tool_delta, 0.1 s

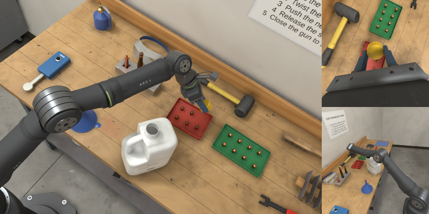R 286 860 510, 59 78 -22, 0 -27 -96, 46. Camera 1009, 12 86 49, 99 -14 0

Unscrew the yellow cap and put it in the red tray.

R482486536498503500490
